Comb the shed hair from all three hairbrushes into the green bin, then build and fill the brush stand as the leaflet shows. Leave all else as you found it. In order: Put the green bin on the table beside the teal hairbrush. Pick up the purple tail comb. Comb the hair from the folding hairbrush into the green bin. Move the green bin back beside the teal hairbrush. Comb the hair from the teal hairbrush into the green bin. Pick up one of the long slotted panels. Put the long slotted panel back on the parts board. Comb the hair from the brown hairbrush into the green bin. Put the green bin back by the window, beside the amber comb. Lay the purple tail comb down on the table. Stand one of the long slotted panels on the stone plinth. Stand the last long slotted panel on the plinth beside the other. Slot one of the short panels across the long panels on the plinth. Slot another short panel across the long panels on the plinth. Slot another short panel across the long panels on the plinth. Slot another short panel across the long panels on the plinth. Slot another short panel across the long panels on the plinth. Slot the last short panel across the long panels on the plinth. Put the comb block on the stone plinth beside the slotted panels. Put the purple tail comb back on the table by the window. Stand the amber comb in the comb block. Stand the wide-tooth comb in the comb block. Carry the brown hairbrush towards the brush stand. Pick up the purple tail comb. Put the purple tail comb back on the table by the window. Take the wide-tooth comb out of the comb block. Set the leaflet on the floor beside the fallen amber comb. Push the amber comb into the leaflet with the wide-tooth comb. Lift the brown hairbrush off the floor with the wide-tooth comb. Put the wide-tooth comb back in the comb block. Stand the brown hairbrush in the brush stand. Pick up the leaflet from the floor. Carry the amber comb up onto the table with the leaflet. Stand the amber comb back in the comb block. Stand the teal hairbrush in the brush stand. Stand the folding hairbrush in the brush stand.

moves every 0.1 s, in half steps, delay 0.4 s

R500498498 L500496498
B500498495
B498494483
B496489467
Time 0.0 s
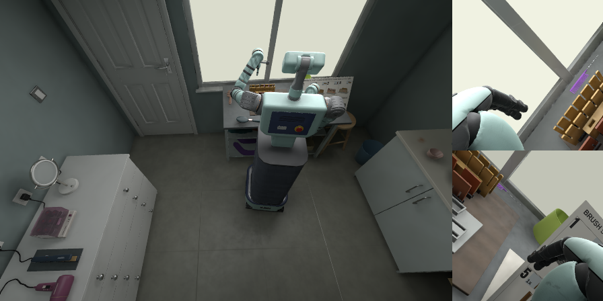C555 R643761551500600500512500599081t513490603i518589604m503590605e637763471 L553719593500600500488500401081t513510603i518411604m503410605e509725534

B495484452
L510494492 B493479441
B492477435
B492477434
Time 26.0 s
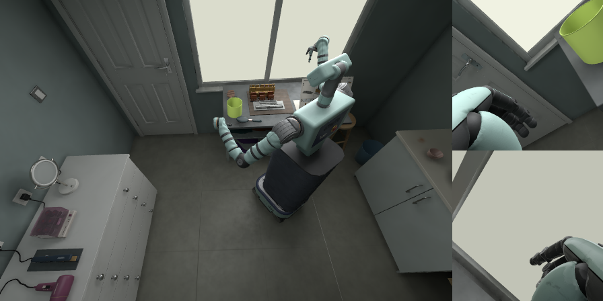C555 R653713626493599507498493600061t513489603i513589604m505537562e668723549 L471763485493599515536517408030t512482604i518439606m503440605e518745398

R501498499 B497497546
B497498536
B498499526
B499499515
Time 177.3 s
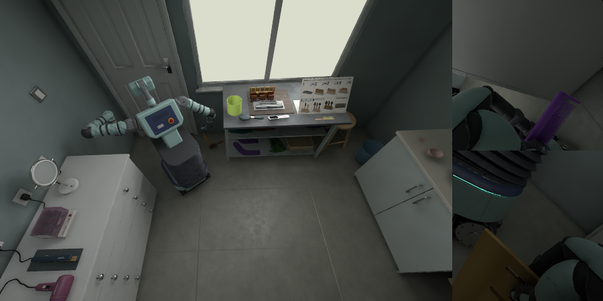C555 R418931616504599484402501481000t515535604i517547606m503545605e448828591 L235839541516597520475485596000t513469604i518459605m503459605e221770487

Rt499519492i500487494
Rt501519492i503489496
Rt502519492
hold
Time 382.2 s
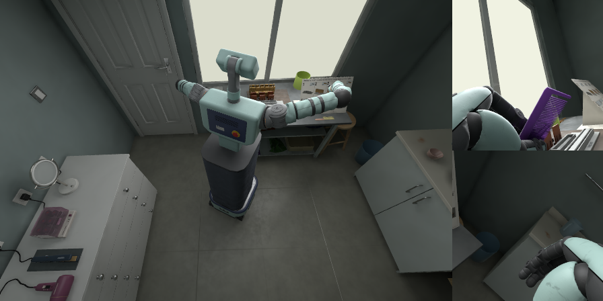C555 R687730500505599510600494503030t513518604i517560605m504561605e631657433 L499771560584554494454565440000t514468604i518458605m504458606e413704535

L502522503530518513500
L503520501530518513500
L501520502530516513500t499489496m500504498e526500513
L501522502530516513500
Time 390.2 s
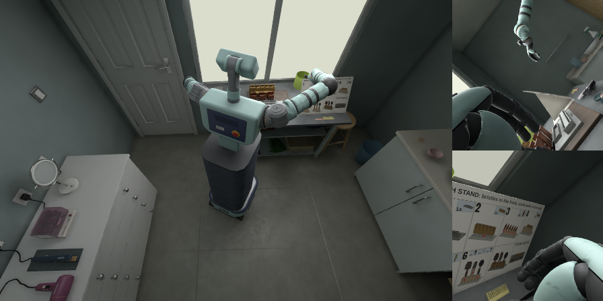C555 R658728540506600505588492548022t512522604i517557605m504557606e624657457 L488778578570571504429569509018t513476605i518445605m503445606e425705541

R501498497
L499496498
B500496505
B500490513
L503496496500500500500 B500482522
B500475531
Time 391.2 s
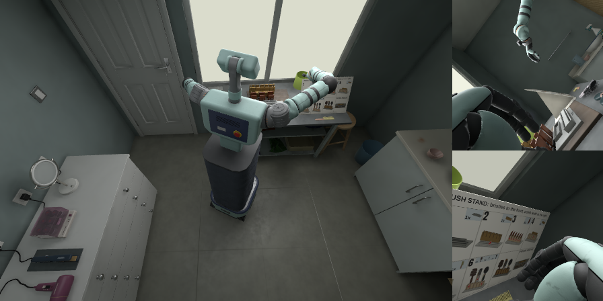C555 R657728545507600505585492552022t512522604i517557605m504557606e627658460 L486778576570571506429570507018t513476605i518445605m503445606e425705536

B502446568
B503442572
B503439576
B503437579
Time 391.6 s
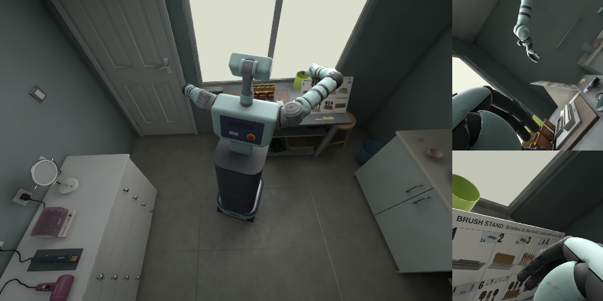C555 R657728559505600506577492563022t512522604i517557605m504557606e638658471 L483778565568571517428570496018t513476605i518445605m503445606e428705518

B503436580
L502496498 B503436580
B503437579
B503438577
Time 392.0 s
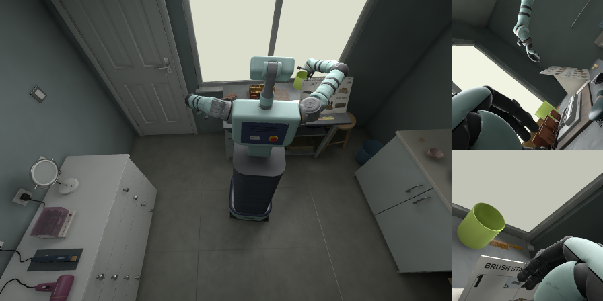C555 R651728580504600507561492578022t512522604i517557605m504557606e651658491 L480778549563571531431570481018t513476605i518445605m503445606e436705490

B503440574
B503444570
B502448565
B501453558
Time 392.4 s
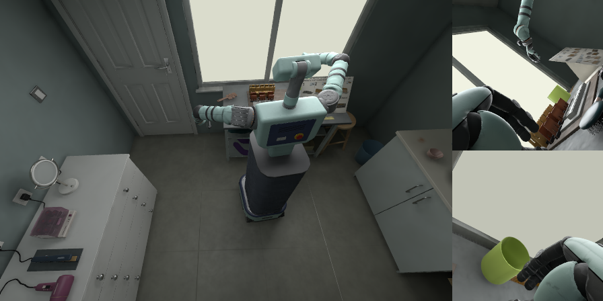C555 R639728602502600508541492591022t512522604i517557605m504557606e661658516 L481778530553571545437570465018t513476605i518445605m503445606e453705463

B501459551
B501465544
B501471536
B500478527
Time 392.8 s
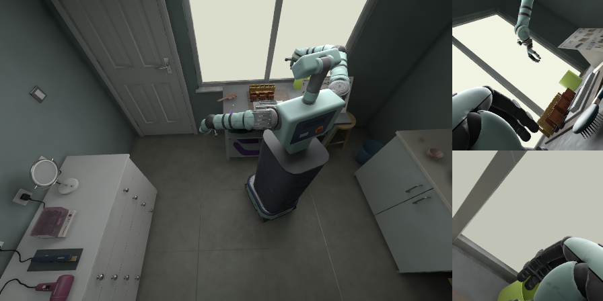C555 R624728619500600508520492598022t512522604i517557605m504557606e664658539 L486778514542571556446569452018t513476605i518445605m503445606e472705442

B500486518
B500493509
R497494494500500500500
hold
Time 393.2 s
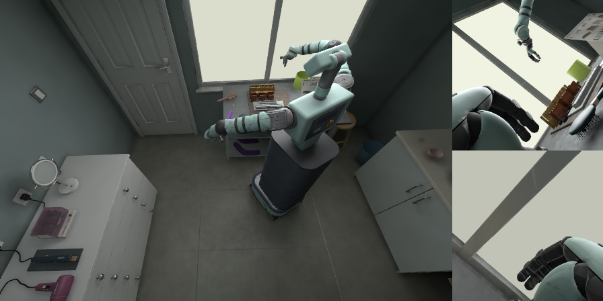C555 R613728628499600508506492599022t512522604i517557605m504557606e664658554 L490778505534571561454569445018t513476605i518445605m503445606e487705432

hold
hold
hold
hold
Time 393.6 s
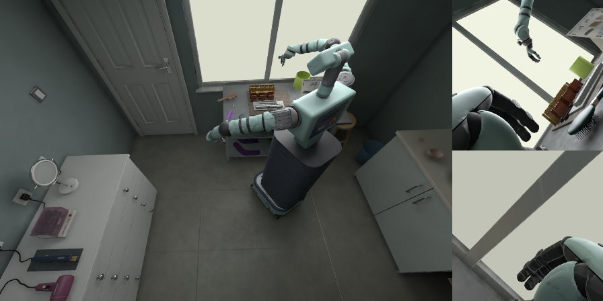C555 R610728630499600508503492600022t512522604i517557605m504557606e663658558 L492778503532571562456569443018t513476605i518445605m503445606e491705429

R503502499 L503500499
R501512498e498518503 L501512498e499520497
R499524497e500532504 L501524498e498534492
R501536498e500544507 L501536498e495544493
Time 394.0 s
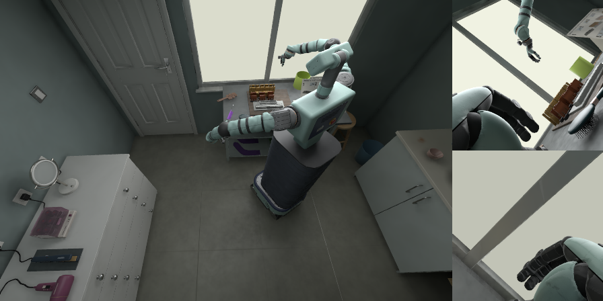C555 R610728629499600508503492600022t512522604i517557605m504557606e663658558 L491778502532571562456570443018t513476605i518445605m503445606e491705429

R501544498e502548508 L501544498e498550496
R501552498e499552509 L501550498e498556499
R503546499e499548509 L501544498500500500500e497550498
R503540499498500499500e502544508 L501540498e495546497
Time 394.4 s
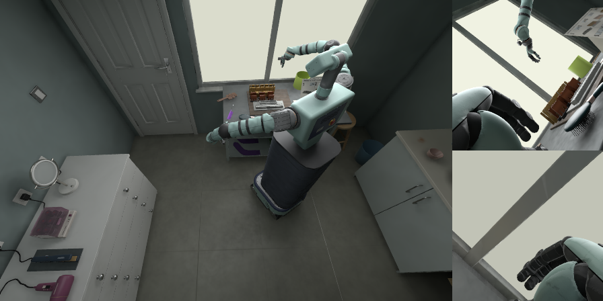C555 R610732629499600508503492600022t512522604i517557605m504557606e664661558 L491781502532571562456570443018t513476605i518445605m503445606e491709429

R502538497e501544510 L504538498e492542498
R502538497e502544508 L504538498500500500500e492542498
R501538498e502544508 L501538498e494544499
R503536499e502542508 L500534500e494540499
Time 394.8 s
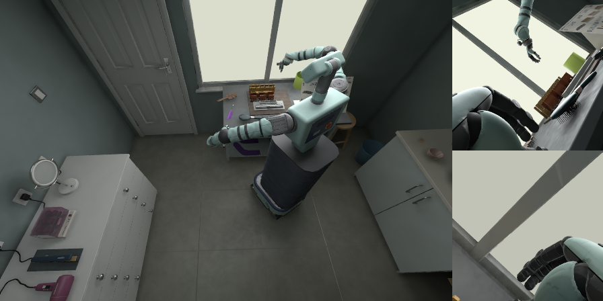C555 R610743630499600508503492600022t512522604i517557605m504557606e664672560 L491793502532571562456569443018t513476605i518445605m503445606e490720428

R501536498e501542510 L503534499e494540499
R501534498e502540508 L503532499e492538498
R501534498e504540509 L501532498e492538498
R503532499e504542509 L501532498e492540498
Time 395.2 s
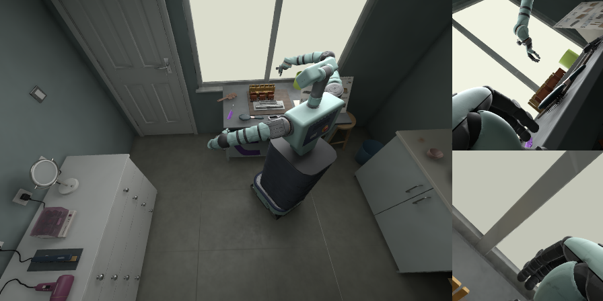C555 R610753630499600507503493600022t512522604i517557605m504557606e666681562 L491802502532572562456569443018t513476605i518445605m503445606e488729426

R503532499e506542510 L501534498e492540498
R502534497e506544510 L503534499e492542498
R502534497e506544510 L503534499e491542495
R501528498e508544510 L501528498e490538494
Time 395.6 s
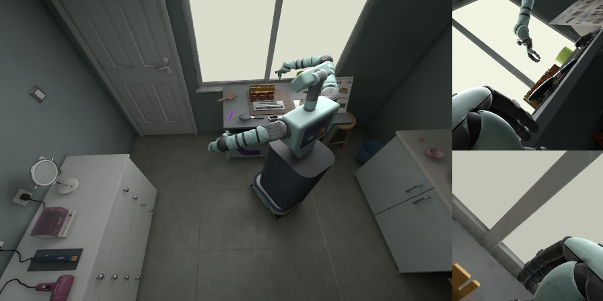C555 R610761630499600507503493600022t512522604i517557605m504557606e667689564 L491810502532572562456569443018t513476605i518445605m503445606e486737425

R501518498502500501500e511540509 L500518500e489532491
R502504497e509526505 Le493520491
L501498498502500501500
R504494498
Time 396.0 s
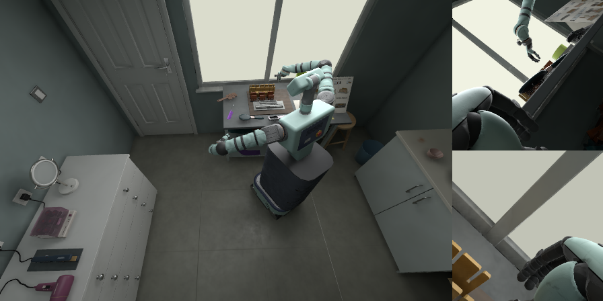C555 R610769630499600507503493600022t512522604i517557605m504557606e669698566 L491819502532572562456569443018t513476605i518445605m503445606e484746424

hold
hold
hold
R488500497
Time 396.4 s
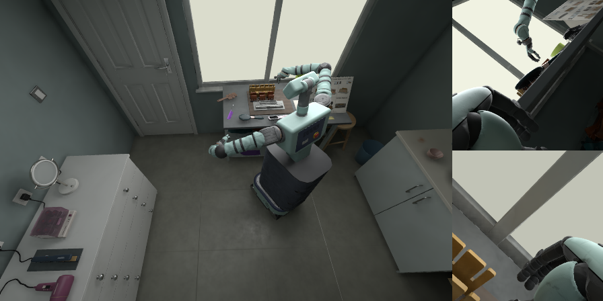C555 R610771630499600508503492600022t512522604i517557605m504557606e672704567 L491821502532572562455569443018t513476605i518445605m503445606e483749421

R473498495
R447496495500498500500
R425498493500496500500
R408498490501496498500
